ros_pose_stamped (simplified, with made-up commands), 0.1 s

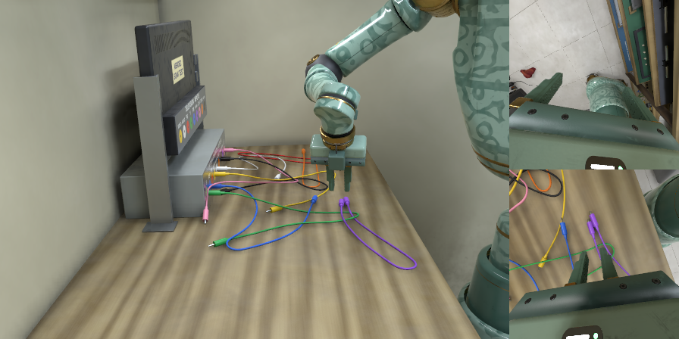R 276 -351 855, -34 -17 -93, -43 90 -1, 23. L 461 242 885, 0 0 -100, 0 -100 0, 110. Base. Camera 1176 181 1230, -72 -62 -31, -64 77 -5
right_pose: {position: {x: 0.2760, y: -0.3511, z: 0.8547}, orientation: {x: 0.214, y: -0.958, z: 0.045, w: 0.185}}
right_gripper: {position: 0.0226}
left_pose: {position: {x: 0.4613, y: 0.2420, z: 0.8852}, orientation: {x: -1.000, y: 0.000, z: 0.000, w: 0.000}}
left_gripper: {position: 0.1100}
base: {forward: 0.0000, left: 0.0000, turn_left: 0.000}

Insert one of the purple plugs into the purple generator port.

right_pose: {position: {x: 0.2764, y: -0.3493, z: 0.8353}, orientation: {x: 0.272, y: -0.943, z: 0.057, w: 0.182}}
left_pose: {position: {x: 0.4610, y: 0.2419, z: 0.8853}, orientation: {x: -1.000, y: 0.000, z: 0.000, w: 0.000}}
base: {forward: 0.0001, left: -0.0002, turn_left: 0.000}
